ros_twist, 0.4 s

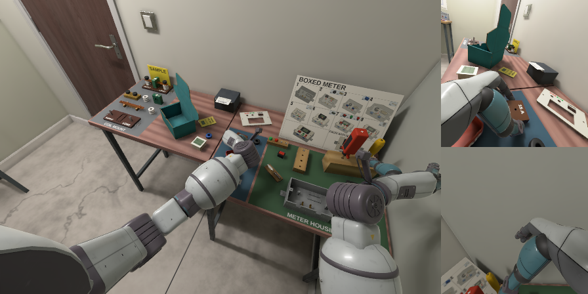R 538 -396 275, 86 -30 -41, -21 -95 24, 119, tips 21 -14 152, 30 130 154, 6 130 155. L 788 80 18, 71 -23 -67, -31 -95 0, 33, tips 22 -20 153, 21 -94 155, 9 -54 87. Camera 102 18 726, 64 15 -75, 22 -97 0

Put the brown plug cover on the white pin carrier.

right_twist: {linear: {x: 0.000, y: 0.000, z: 0.000}, angular: {x: 0.00, y: 0.00, z: 0.00}}
right_gripper: {position: 0.119}
right_thumb: {thumb_x: 0.000, thumb_y: 0.000, thumb_z: 0.000}
right_index: {index_x: 0.000, index_y: 0.000, index_z: 0.000}
right_middle: {middle_x: 0.000, middle_y: 0.000, middle_z: 0.000}
left_twist: {linear: {x: 0.001, y: 0.001, z: 0.055}, angular: {x: 0.00, y: 0.00, z: 0.00}}
left_gripper: {position: 0.018}
left_thumb: {thumb_x: 0.000, thumb_y: 0.000, thumb_z: 0.000}
left_index: {index_x: 0.000, index_y: 0.000, index_z: 0.000}
left_middle: {middle_x: 0.000, middle_y: 0.000, middle_z: -0.012}
